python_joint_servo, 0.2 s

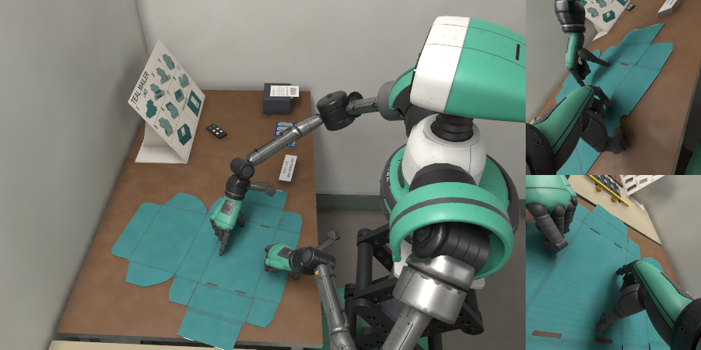R joints 57 29 -75 77 82 -47 -38, 500 -19 12, 0 1 -100, 29 96 1, 73, tips 15 -13 122, 15 106 124, 6 44 75, -10 40 66, -21 39 60. L joints 28 49 -74 123 2 -53 56, 339 49 0, 9 -5 -99, -86 49 -11, 28, tips 18 -16 107, 16 -75 108, 6 -44 75, -10 -40 66, -21 -39 60. Torso joints 316. Base. Camera 238 693 1028, 16 -69 -71, -98 -20 -2
right.servo_j([0.988, 0.507, -1.311, 1.338, 1.436, -0.819, -0.655])
right.gripper.move(0.073)
right.move_thumb(0.015, -0.013, 0.122)
right.move_index(0.015, 0.106, 0.124)
right.move_middle(0.006, 0.044, 0.075)
right.move_ring(-0.010, 0.040, 0.066)
right.move_little(-0.021, 0.039, 0.060)
left.servo_j([0.483, 0.859, -1.290, 2.155, 0.032, -0.929, 0.973])
left.gripper.move(0.028)
left.move_thumb(0.018, -0.016, 0.107)
left.move_index(0.016, -0.075, 0.108)
left.move_middle(0.006, -0.044, 0.075)
left.move_ring(-0.010, -0.040, 0.066)
left.move_little(-0.021, -0.039, 0.060)
torso.move(0.316)
base.move(0.000, 0.000, 0.000)

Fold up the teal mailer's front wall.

right.servo_j([0.978, 0.501, -1.312, 1.321, 1.444, -0.814, -0.675])
right.gripper.move(0.058)
right.move_thumb(0.016, -0.010, 0.123)
right.move_index(0.016, 0.106, 0.124)
right.move_little(-0.022, 0.039, 0.060)
left.servo_j([0.439, 0.886, -1.278, 2.170, -0.068, -0.875, 1.024])
left.gripper.move(0.024)
left.move_thumb(0.015, -0.021, 0.106)
left.move_ring(-0.010, -0.040, 0.065)
